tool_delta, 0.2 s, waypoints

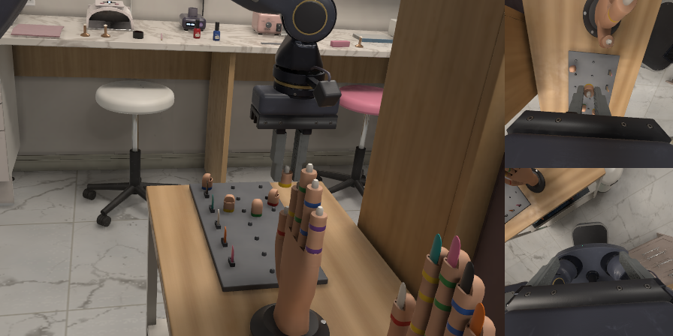R -202 50 373, 0 100 0, -18 0 -98, 110. L 79 332 735, 0 100 0, -97 0 -24, 18. Camera 493, 4 41 91, 100 -9 0

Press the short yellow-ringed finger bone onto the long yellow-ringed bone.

R500500500500500500500 L536508464501501500482
